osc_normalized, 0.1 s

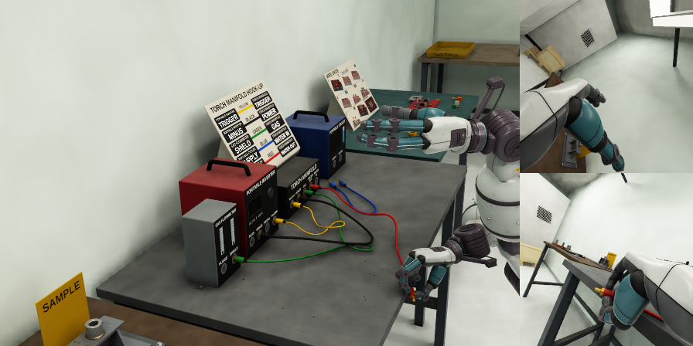R 587 101 -8, 51 45 -73, 70 27 66, 5, tips 24 39 133, 27 75 135, 9 54 93. L 693 376 547, 95 -31 10, -31 -95 -2, 119, tips 21 14 152, 30 -130 154, 6 -130 154. Base. Camera 771 1508 881, 13 -92 -36, -99 -12 -4

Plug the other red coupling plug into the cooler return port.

[0.000, 0.000, 0.000, 0.000, 0.000, 0.000, 0.95, 0.006, -0.012, 0.000, 0.001, -0.011, 0.000, 0.000, 0.000, 0.000, 0.000, 0.000, 0.000, 0.000, 0.000, 0.000, -1.00, 0.000, 0.000, 0.000, 0.000, 0.000, 0.000, 0.000, 0.000, 0.000, 0.000, 0.000, 0.000]
